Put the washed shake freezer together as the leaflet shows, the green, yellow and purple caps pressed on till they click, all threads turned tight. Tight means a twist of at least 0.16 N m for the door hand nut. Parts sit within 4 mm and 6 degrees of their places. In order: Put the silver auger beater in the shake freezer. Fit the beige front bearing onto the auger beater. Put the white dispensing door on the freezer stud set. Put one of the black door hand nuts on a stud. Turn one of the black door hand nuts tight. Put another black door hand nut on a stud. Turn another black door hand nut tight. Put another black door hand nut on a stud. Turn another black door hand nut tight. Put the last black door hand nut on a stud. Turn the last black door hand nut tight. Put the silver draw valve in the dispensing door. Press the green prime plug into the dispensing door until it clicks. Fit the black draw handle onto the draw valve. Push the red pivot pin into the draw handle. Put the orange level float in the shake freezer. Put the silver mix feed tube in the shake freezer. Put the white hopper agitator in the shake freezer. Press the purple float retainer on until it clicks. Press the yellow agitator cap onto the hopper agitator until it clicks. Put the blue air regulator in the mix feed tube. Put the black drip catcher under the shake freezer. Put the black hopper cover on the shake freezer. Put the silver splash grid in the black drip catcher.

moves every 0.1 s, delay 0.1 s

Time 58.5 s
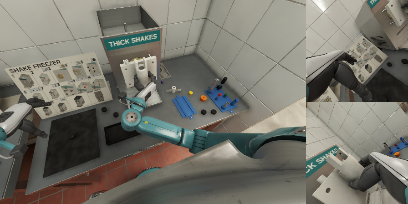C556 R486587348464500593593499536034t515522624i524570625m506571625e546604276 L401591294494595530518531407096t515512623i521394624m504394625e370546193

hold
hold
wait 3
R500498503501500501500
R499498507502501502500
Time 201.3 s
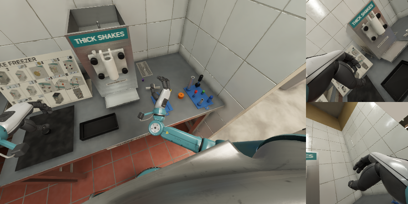C556 R503600349465500593572436527036t515522625i524572626m507572625e566607268 L401591295494595531518531407036t516479624i524428625m506428625e371548194

hold
hold
hold
hold
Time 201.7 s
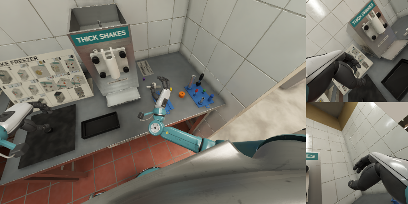C556 R503600349464500593572436527036t515522625i524572626m507572625e565607267 L401591294494595531518531407036t516479624i524428625m506428625e371548194

hold
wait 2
Rt500498501i499503501m500498499
Rt500489501i497514502m499485490
Rt500477501i496525501m498473471
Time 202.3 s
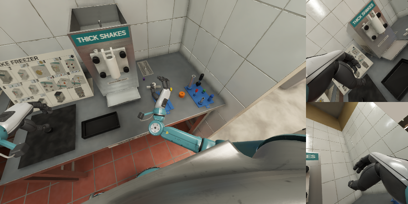C556 R503600349464500593572436527038t515519625i523576627m506568623e565607267 L401591294494595531518531407036t516479624i524428625m506428625e371548194

Rt501471498i495525498m499476459
Rt500476497i494520496m500487462
Rt500486497i496510497m501497481
Ri497507498m501500490
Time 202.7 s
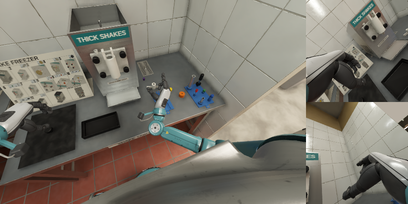C556 R503600349464500593572436527069t515489623i517603625m506544579e565607267 L401591294494595531518531407036t516479624i524428625m506428625e371548194

hold
Rt501501501i499498501
R502500501499500499500t500507501i499492501
R506500503497499498500t500511501i499486501
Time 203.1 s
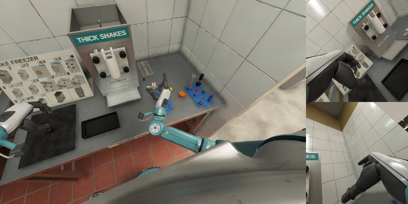C556 R503600349464501593571436528069t515489623i515602625m506544575e566607267 L401591294494595531518531407036t516479624i524428625m506428625e371548194

R512500507493499496500t500513501i500488500
R517500511489498494500t500511501
R522500513486497492500i500493499
R526499515484497491500t500504498
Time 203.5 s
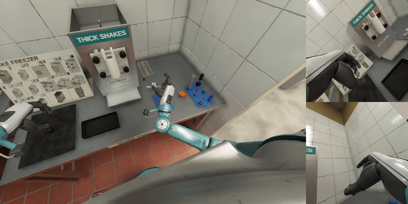C556 R510601354462518591565435539048t515503625i515589625m506544575e575606266 L401591295494595531518531407036t516479624i524428625m506428625e371548194

R527499516483497490500t500507499i500494500
R526499516483496490500t500509499i500495500
R526500516483496490500t500505500i500491500m500500499e531484512
R527500516483497490500t500500501i500498500m500499500e530481517
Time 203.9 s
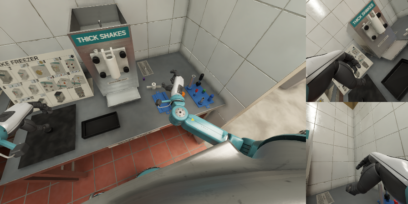C556 R522602361463548579551439561035t515511624i515579625m506544574e588600268 L401591294494595531518531407036t516479624i524428625m506428625e371548194

R526500517483497490500t500501500i500498500e528478520
R526500517483497490500t500502500i500502500e527476522
R526500517483497490500e526473523
R526500517483497490500m500501500
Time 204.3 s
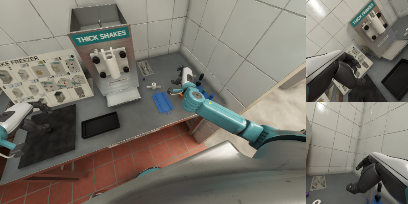C556 R532602367467568565541448575034t515512624i515580625m506543575e599590277 L401591294494595531518531407036t516479624i524428625m506428625e371548194

R526500518483497490500t500501500
R526501518482496490500
R525501518482496490500
R525501517483497490500
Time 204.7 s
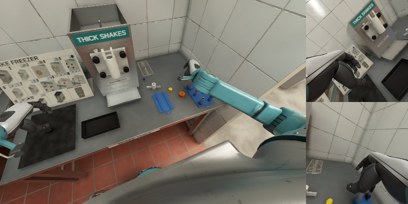C556 R543603374476587544529463588034t515513624i515580625m506544575e606578287 L401591294494595531518531407036t516479624i524428625m506428625e371548194

R525501517483497490500
R526501518482497490500
R526502518482497491500
R525503517483497491500
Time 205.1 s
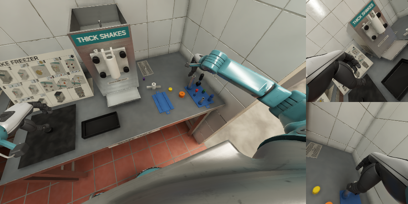C556 R555604381489597520521483596034t515513624i515580625m506544575e607569295 L401591294494595531518531407036t516479624i524428625m506428625e371548194

R522507516485497491500
R519512514487497492500
R512515509491498495500
R505514504496499497500
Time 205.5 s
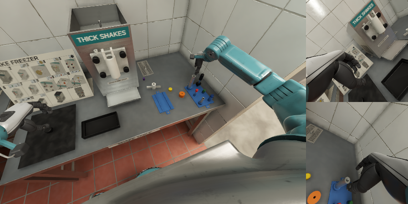C556 R563609386499600500516500599034t515513624i515580625m506544575e602567301 L401591294494595531518531407036t516479624i524428625m506428625e371548194

R502510500
hold
hold
hold
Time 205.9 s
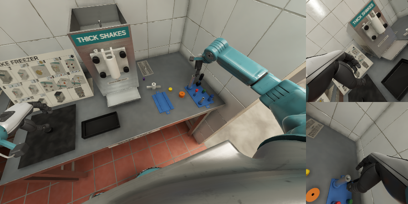C556 R564611386500600500516500599034t515513624i515580625m506544575e601568301 L401591294494595531518531407036t516479624i524428625m506428625e371548194

hold
R499506501t500504500i500496500
R499512501t500505500i500495500
R499518501i500495500e498503499
R500521501t500504500i500496500
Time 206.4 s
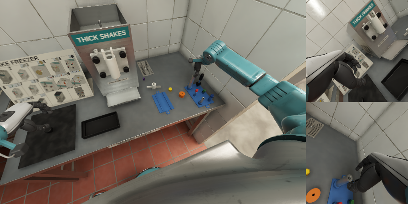C556 R563616386500600500516500599028t515517624i515576625m506544575e601569301 L401591294494595531518531407036t516479624i524428625m506428625e371548194

R500519501
R500515500t501511498i501489498m500500497
R500508500t500501500i500499500m500499500
Rt500508499i501492499m500500499
